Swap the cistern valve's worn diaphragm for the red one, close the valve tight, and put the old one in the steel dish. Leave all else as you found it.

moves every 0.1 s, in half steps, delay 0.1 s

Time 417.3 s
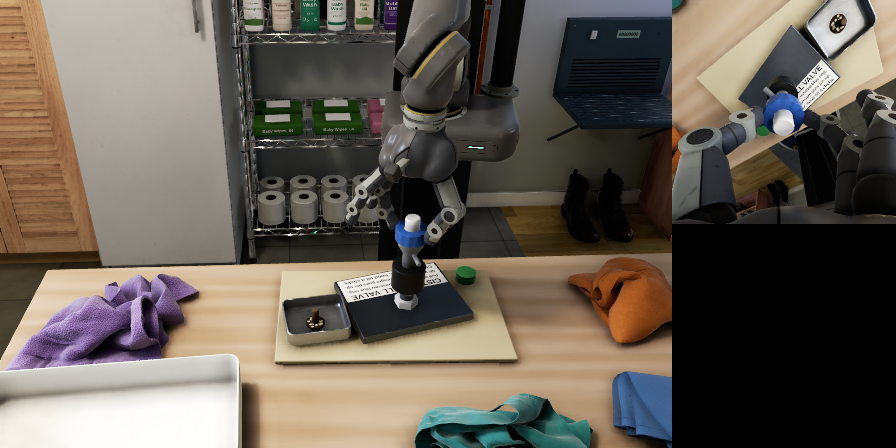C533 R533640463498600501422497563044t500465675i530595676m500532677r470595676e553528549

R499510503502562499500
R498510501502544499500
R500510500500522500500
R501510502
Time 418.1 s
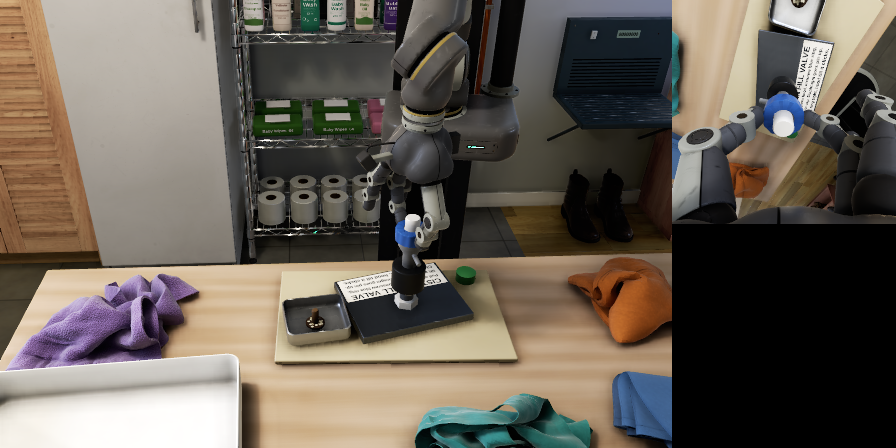C533 R533641463499600502460498592044t500465675i530595676m500532677r470595676e554528548

R498508501500552500500
R499508503500542500500
R501508502502528499500
hold
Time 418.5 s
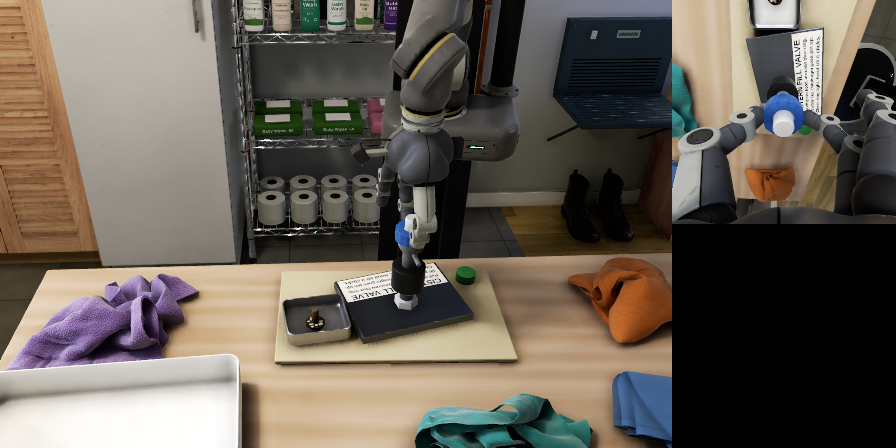C533 R533641463499600502489498599044t500465675i530595676m500532677r470595676e556528548

hold
R499502503500504500500t500523493m500465487
R499498503500502500500t500508498m500487497
Rt500499500m500501500
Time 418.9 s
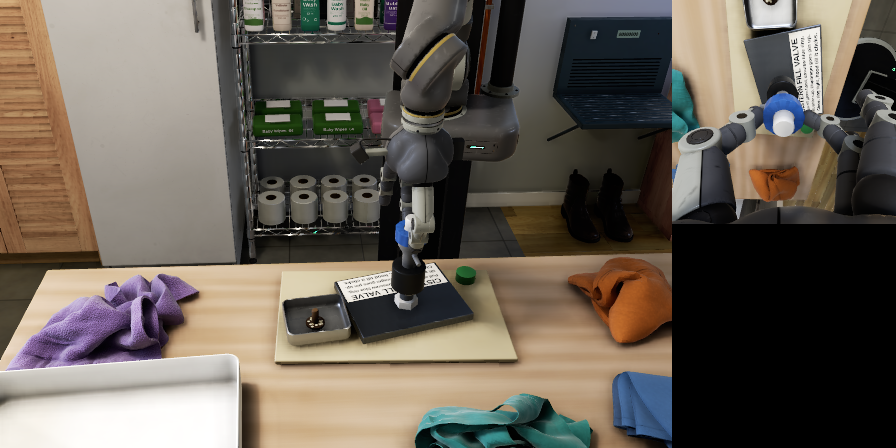C533 R533641463499600503490497599044t500464675i530595676m500532677r470595676e556528548

R500500500499506498500t500498500m500502500
Rt500498500m500503500
Rt500497500m500503500
Rt500496500i500515492m500505500r500514493
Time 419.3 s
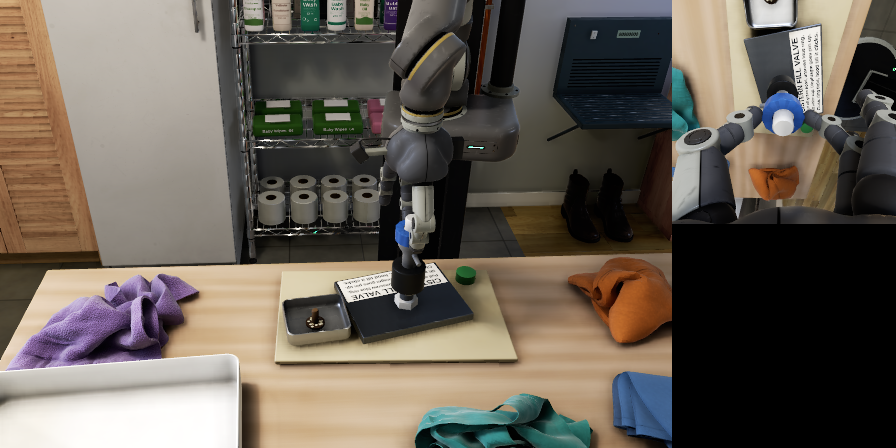C533 R533641464500600502491498600050t500461675i530595676m500535678r470595676e555528548

Rt500496500i500517491r500520489
Rt500498500i500517490r500522486
R500494500i500516489r500515489
R501470502i500513490r500510492
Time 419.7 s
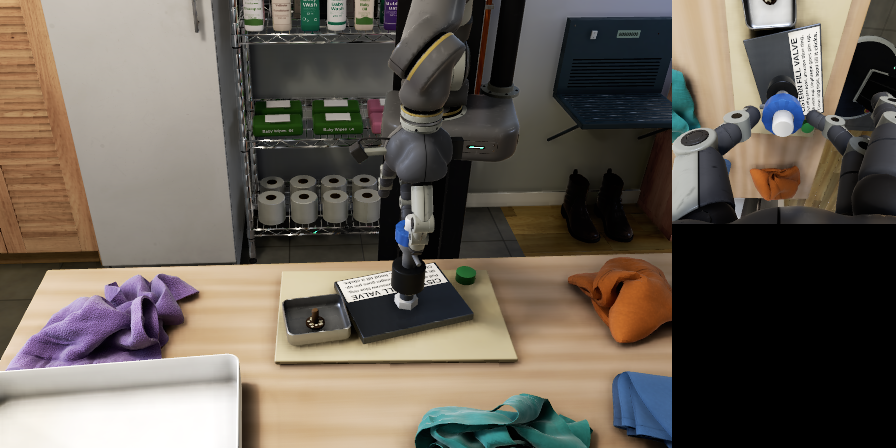C533 R533641464500600502492498600058t500458675i530610668m500539678r470613666e555528548

R507446506500498500500i500509492r500506495
R534446525500496500500r500504497
R560462544501494502500i500503498
R575494555503490501500r500501499
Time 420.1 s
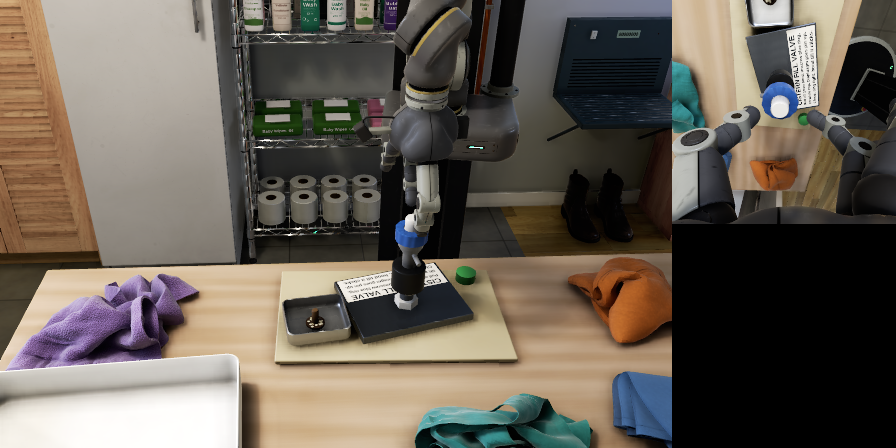C533 R536632466500600502490498600058t500458675i530623658m500539678r470624658e556526554

R577526559502490499500
R569554551502490499500
R563570545502488499500
R550584535502488499500
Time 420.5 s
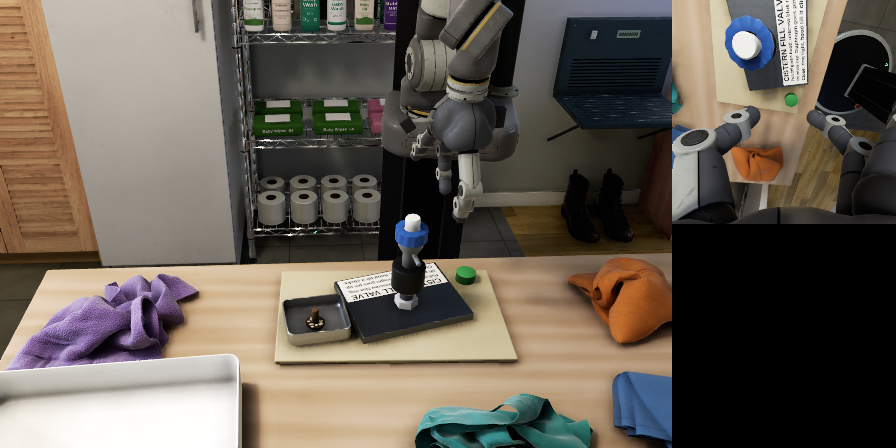C533 R552636478499600503483497598058t500458675i530625657m500540678r470624657e558522564

R538594527500490500500
R526598521500490500500
R518598516502492499500
R509584507500494500500
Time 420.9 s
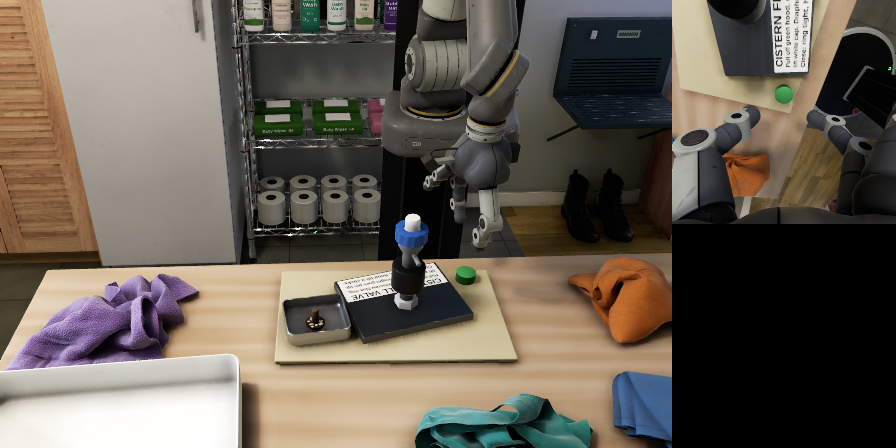C533 R561656484499600503475496597058t500458675i530625657m500540678r470625657e561524558

R505564502500496500500
R501534502
R498510501499498498500
hold
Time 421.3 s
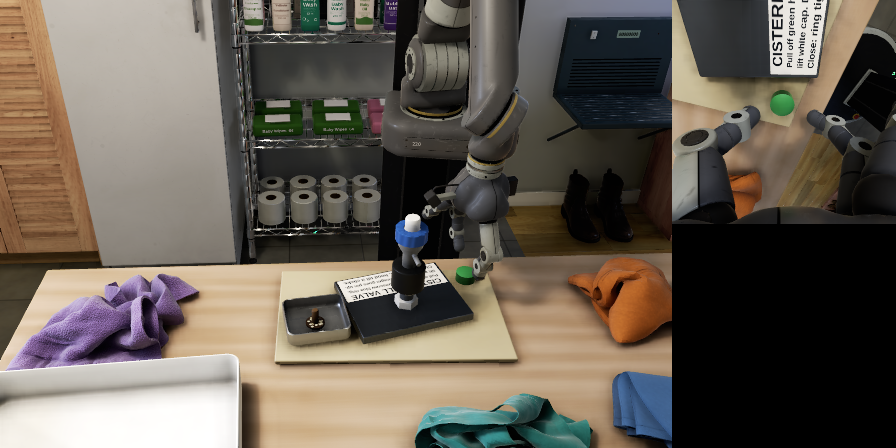C533 R562670485498600504472495596058t500458675i530625657m500540678r470625657e563528549

hold
R500514500t500504501m500497501
R500530500t500503500i500499501m500495500r500499501
R500534500t500513498i500496503m500480496r500494505
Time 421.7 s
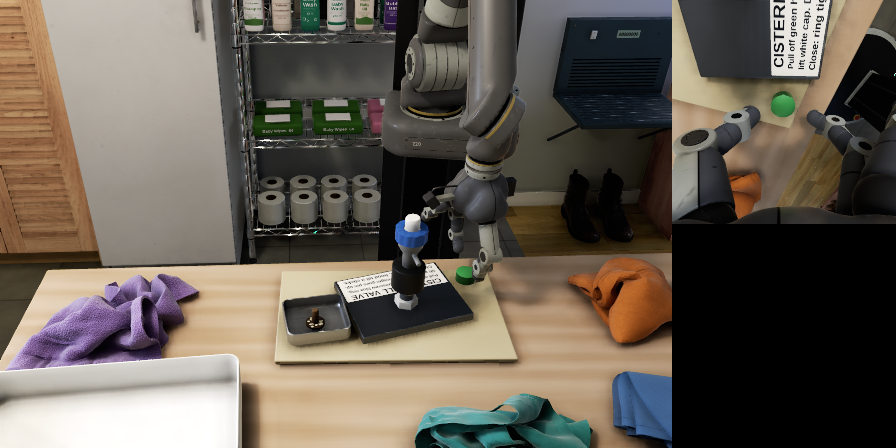C533 R562671485499600504471496596058t500458675i530625657m500540678r470625657e563528548

R500528500t500503499i500499500m500495499r500499500
R498516501t500513498i500497502m500484496r500496503
Rt500497501i500503497m500509502r500504497
Ri500503498
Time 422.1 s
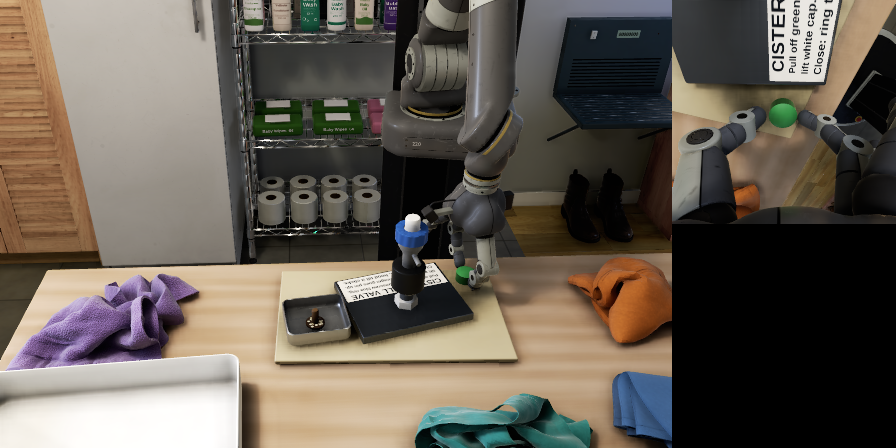C533 R562678485499600504471496596037t500466674i530622659m500527676r470621659e564531544

Rt500493502m500512503
Rt500503501m500497501
R502500499t500511500m500488500
Rt500512500m500487500
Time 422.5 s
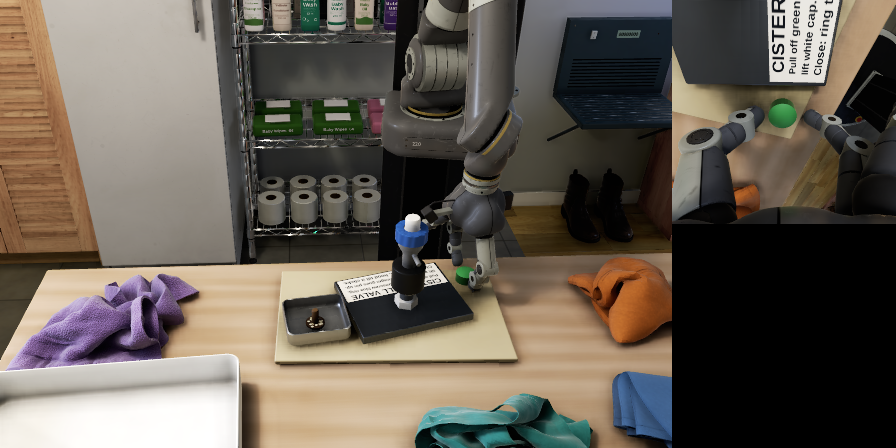C533 R562677485499600504471496596048t500463676i530625657m500535678r470625657e564530544

Rt500505499i500499501m500494498r500499501
Rt500513496i500497503m500481493r500497503
Rt500523491i500493506m500465484r500493506
R500496500t500529488i500491507m500458479r500491508
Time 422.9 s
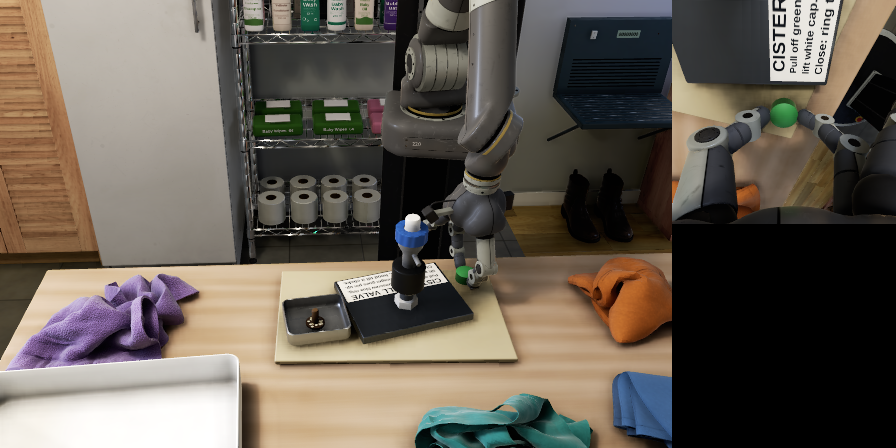C533 R562677485499600504471496596031t500471676i530624658m500526678r470624658e564531544

R500472500t500528488i500492506r500492506
R497440499t500530487i500492506m500457478r500492506
R495414498i500492505r500494504
R491400493t500529488i500492505r500498501
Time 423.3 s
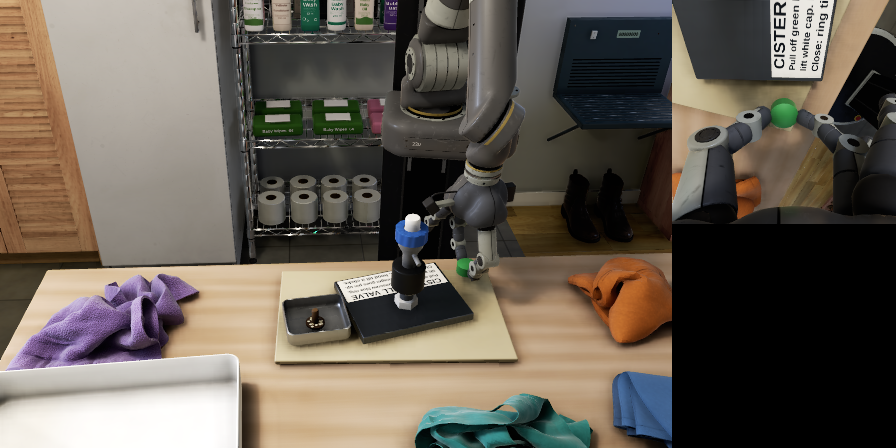C533 R562671485499600504471496596029t500473675i530614666m500525677r470611668e563528549

R484396487i500492505
R477398482i500492505r500503498
R465402474i500492505
R455408467
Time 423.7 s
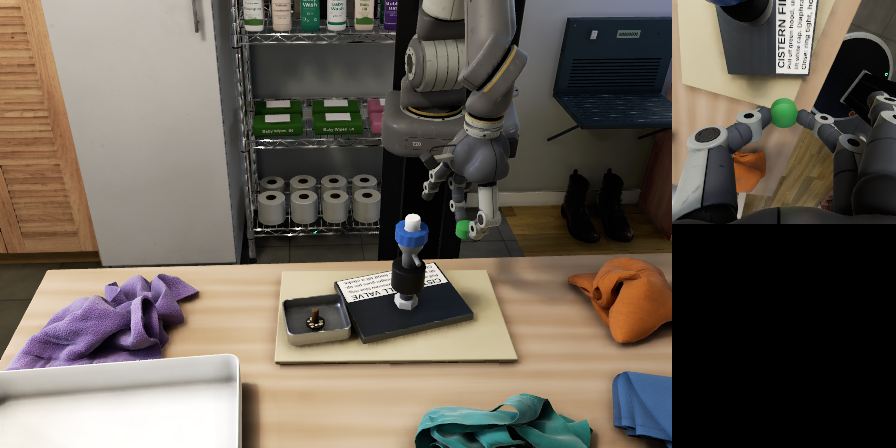C533 R559649483499600503471497596028t500473675i530604672m500525677r470604673e560523562

R446418460
R437430453
R426448444
R423466441
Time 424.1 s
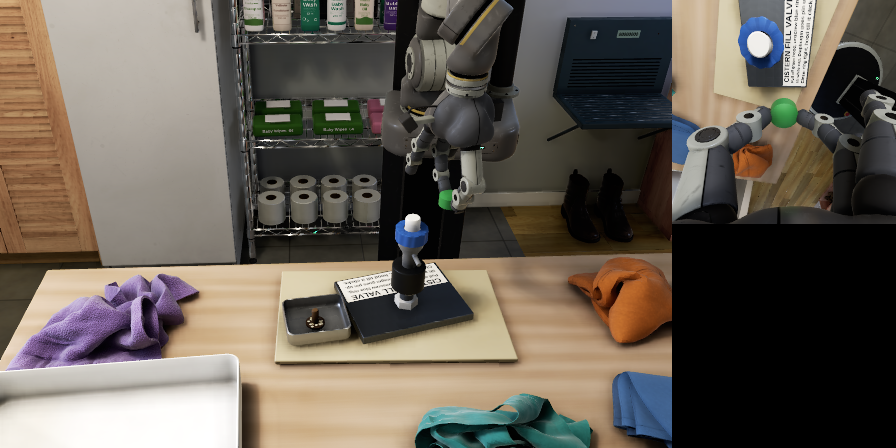C533 R547630475499600504471496596028t500473675i530599675m500525677r470605672e558523563

R434492452
R453510466
R475512482
hold
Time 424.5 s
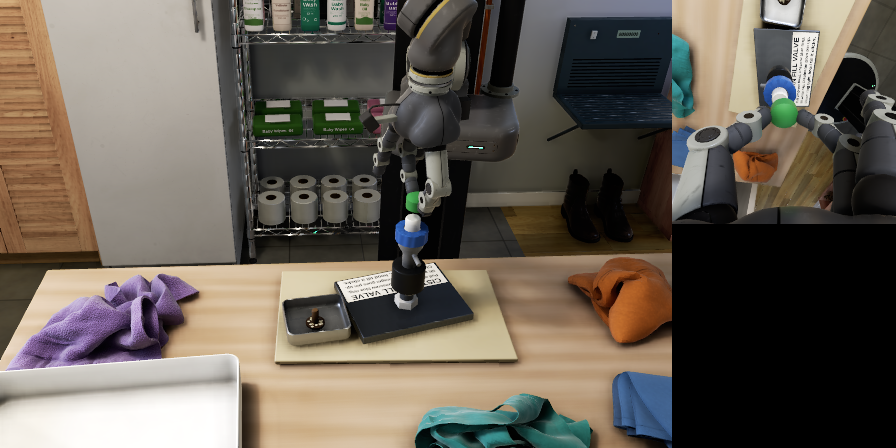C533 R534627464500600504471496596028t500473675i530598675m500525677r470605672e556526552

hold
hold
R502512499
R504522498
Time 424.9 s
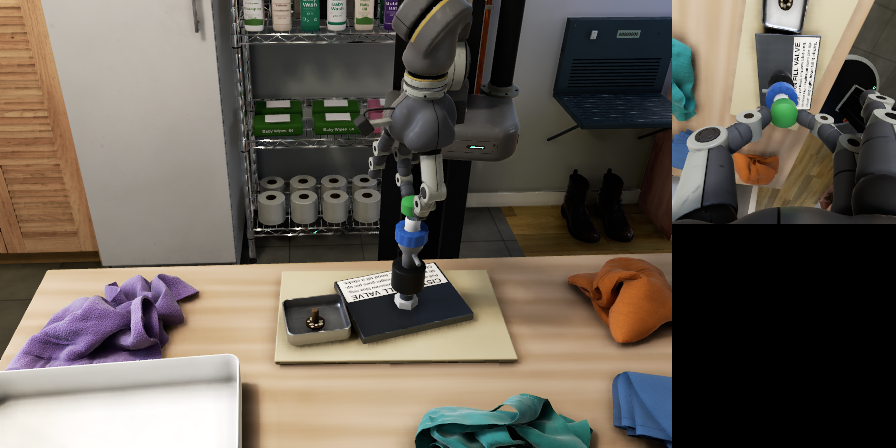C533 R533628464499600504471496596028t500473675i530598675m500525677r470605672e556527552

R502522499
R500518500
R500516500
R500516500
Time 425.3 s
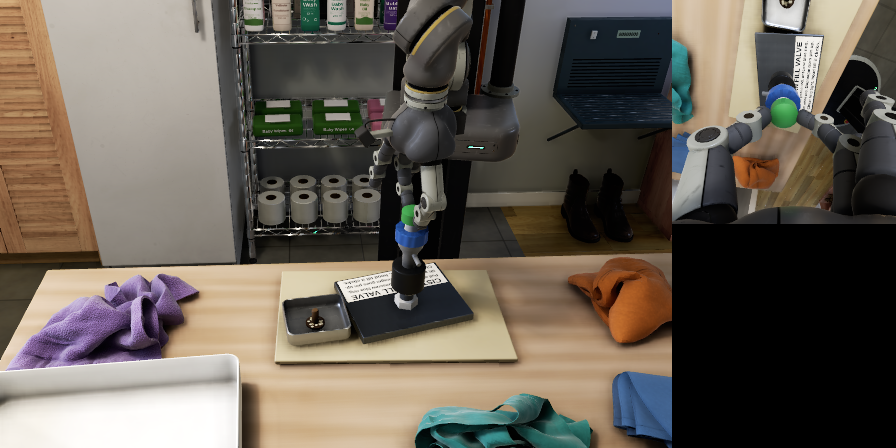C533 R533632463499600504471496596028t500473675i530598675m500525677r470605672e556527550

R500518500
R500520500
R500528500
R498534501
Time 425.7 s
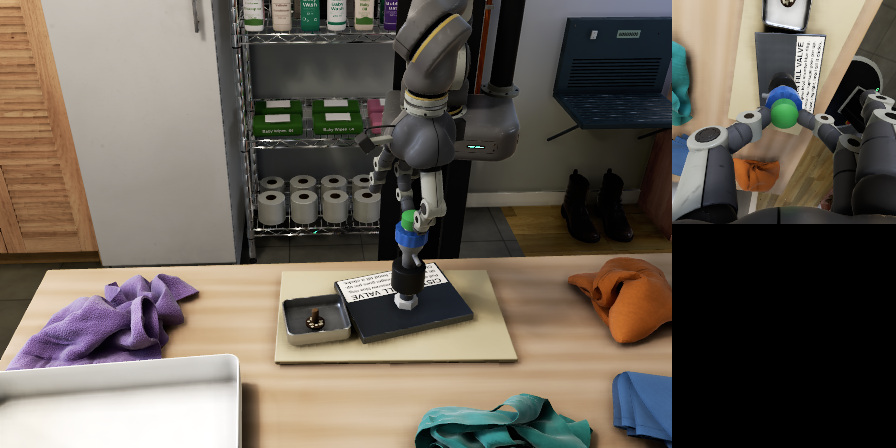C533 R533634463499600503471497596028t500473675i530598675m500525677r470605672e556527549

R498534501
hold
hold
R499514503
R499500503
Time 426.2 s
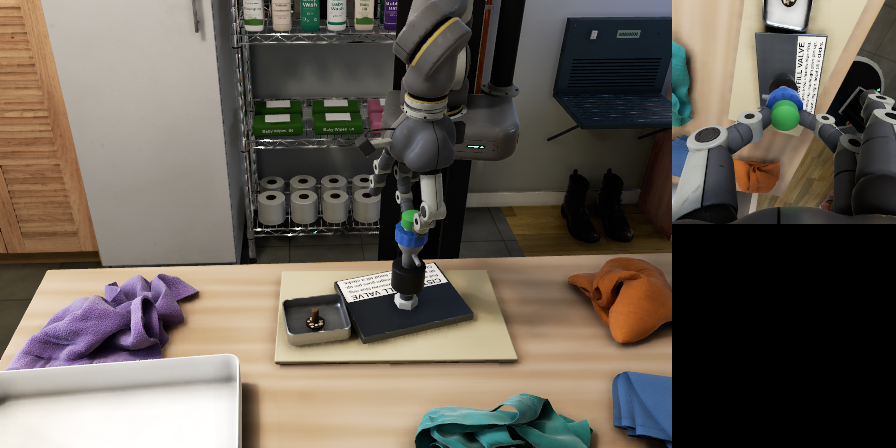C533 R533635463499600503471497596027t500475674i530598675m500525676r470605672e556528549

R498498501
R498496501
R498496501
R498496501
hold
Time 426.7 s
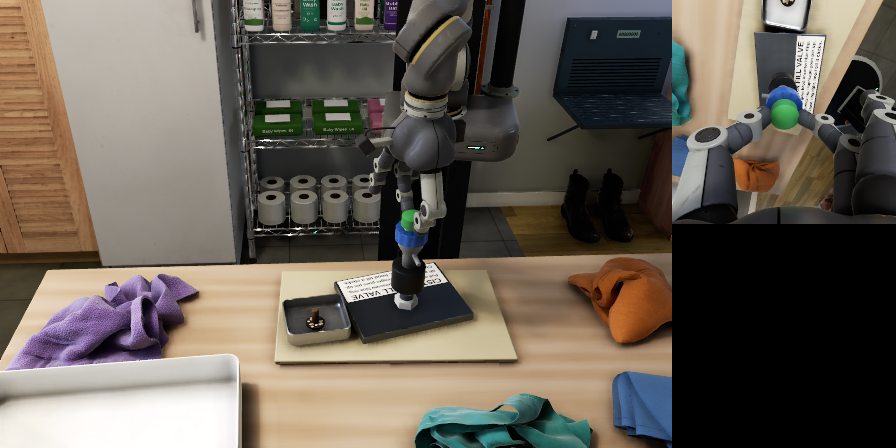C533 R533635463499600504471496596028t500474675i530598675m500525677r470606672e556528549

hold
R498498501t500515495m500477492r500501499
R498500501t500501500m500499500r500501500
Rt500499500m500501500r500501500
Rt500498500m500502500
Rt500497500m500503500
Rt500495500i500507496m500505500r500505497
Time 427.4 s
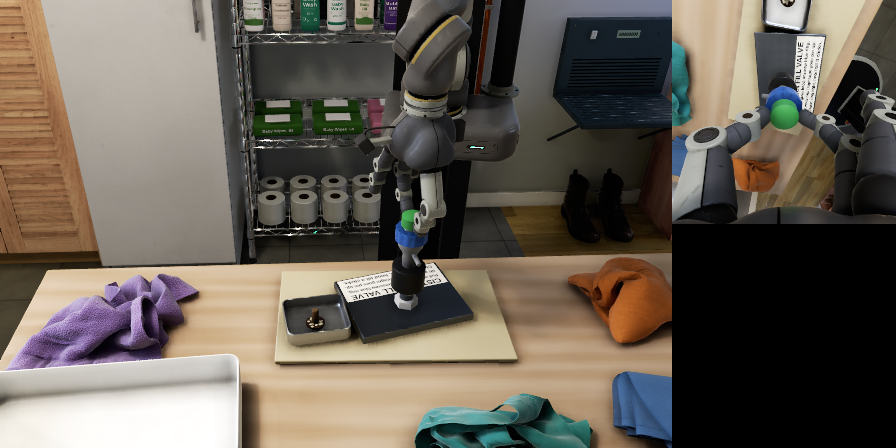C533 R533634463499600504471496596033t500471675i530598675m500528678r470606672e556528549

Rt500493500i500514491r500512491
Rt500495500i500519487r500509494
R502494499t500494500i500517487m500505500r500513490
R502472499t500488500i500512490m500513500r500510492
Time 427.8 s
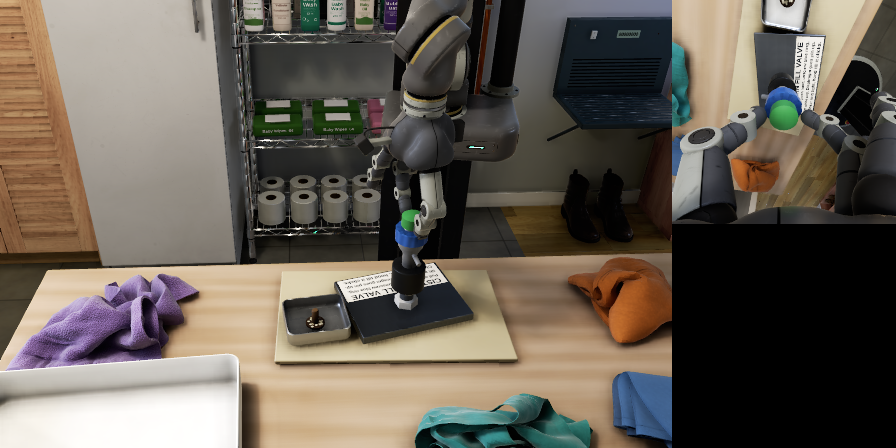C533 R533635463499600504471496596044t500465675i530611668m500532678r470614666e556528549

R500446500t500488500i500508494r500508493
R498426501i500504497
R501422502i500502499
R502434499r500503497
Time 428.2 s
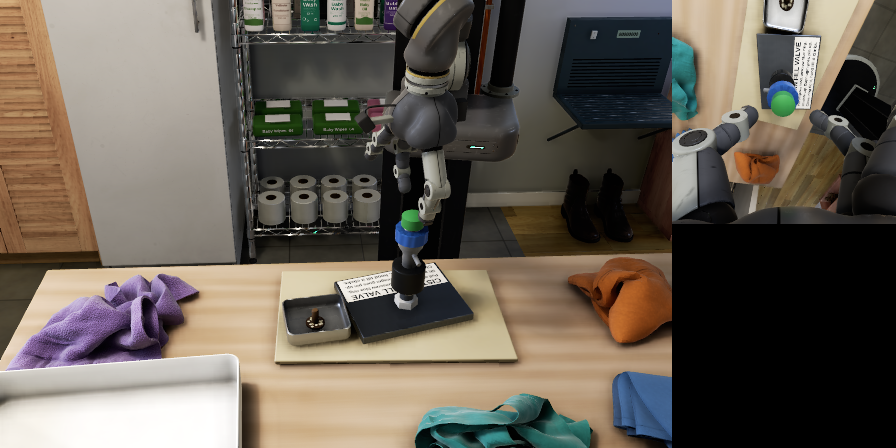C533 R533624463499600504471496596066t500454675i530624657m500544678r470622659e556526553

R500454500
R500478500
R500494500r500504496
hold
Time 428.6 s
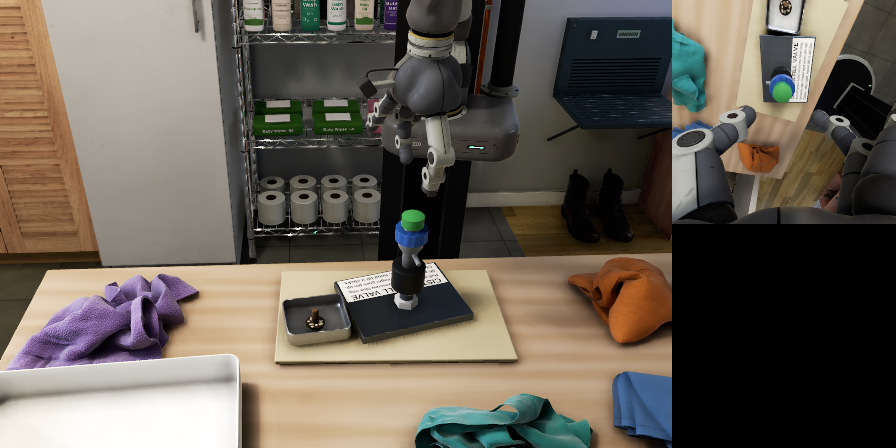C533 R533613463499600504471496596069t500453675i530625657m500545678r470622659e556525555

hold
hold
hold
hold
